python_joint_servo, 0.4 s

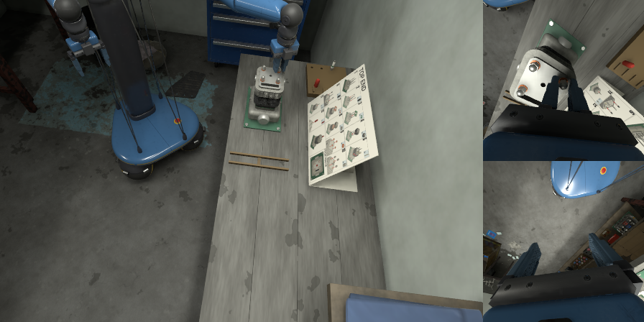R joints 3 -40 143 0 -98 -3, 218 -222 192, 10 0 -99, 0 100 0, 94. L joints 14 37 64 0 -101 -35, 631 355 212, 1 0 -100, 36 93 0, 22. Torso joints 835. Base. Camera 1228 -394 1046, -36 37 -86, 62 78 8
right.servo_j([0.055, -0.692, 2.499, 0.006, -1.704, -0.053])
right.gripper.move(0.094)
left.servo_j([0.248, 0.648, 1.113, 0.003, -1.756, -0.613])
left.gripper.move(0.022)
torso.move(0.835)
base.move(0.000, 0.000, 0.000)

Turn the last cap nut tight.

left.servo_j([0.247, 0.650, 1.111, -0.002, -1.756, 0.327])
